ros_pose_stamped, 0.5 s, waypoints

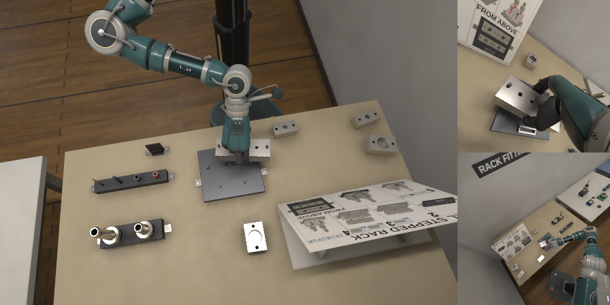R 390 -355 118, 0 1 -100, 75 -66 -1, 50, tips 15 12 125, 23 77 125, 6 77 126, -10 43 56, -22 41 51. Base. Camera 630 -553 869, -32 20 -93, 63 78 -5
pose: {position: {x: 0.3905, y: -0.3547, z: 0.1182}, orientation: {x: -0.911, y: -0.412, z: 0.001, w: 0.003}}
gripper: {position: 0.0497}
thumb: {thumb_x: 0.0151, thumb_y: 0.0122, thumb_z: 0.1247}
index: {index_x: 0.0233, index_y: 0.0768, index_z: 0.1254}
middle: {middle_x: 0.0060, middle_y: 0.0769, middle_z: 0.1255}
ring: {ring_x: -0.0098, ring_y: 0.0425, ring_z: 0.0560}
little: {little_x: -0.0218, little_y: 0.0414, little_z: 0.0508}
base: {forward: 0.0000, left: 0.0000, turn_left: 0.000}

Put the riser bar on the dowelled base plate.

pose: {position: {x: 0.4337, y: -0.4311, z: 0.0960}, orientation: {x: -0.868, y: -0.497, z: 0.002, w: 0.002}}
gripper: {position: 0.0351}
thumb: {thumb_x: 0.0179, thumb_y: 0.0514, thumb_z: 0.1136}
index: {index_x: 0.0215, index_y: 0.0557, index_z: 0.1202}
middle: {middle_x: 0.0055, middle_y: 0.0572, middle_z: 0.1190}
ring: {ring_x: -0.0102, ring_y: 0.0417, ring_z: 0.0567}
little: {little_x: -0.0208, little_y: 0.0401, little_z: 0.0519}
base: {forward: 0.0005, left: 0.0000, turn_left: 0.001}
